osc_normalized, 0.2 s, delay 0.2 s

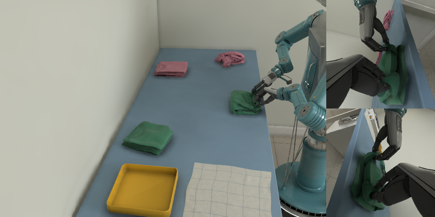R 374 -67 59, 63 1 -78, 41 85 33, 0, tips 16 37 125, 22 54 125, 3 51 127. L 372 64 59, 63 1 -77, -42 84 -33, 1, tips 17 -39 125, 23 -55 124, 8 -54 127. Base. Camera 555 1650 966, 18 -84 -52, -98 -18 -4

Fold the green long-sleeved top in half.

[0.074, -0.006, 0.065, -0.014, -0.085, 0.001, 1.00, 0.000, 0.000, 0.000, 0.000, 0.000, 0.000, 0.000, 0.000, 0.000, 0.069, 0.007, 0.070, 0.011, -0.086, -0.001, 1.00, 0.000, 0.000, 0.000, 0.000, 0.000, 0.000, 0.000, 0.000, 0.000, 0.000, 0.000, 0.000]
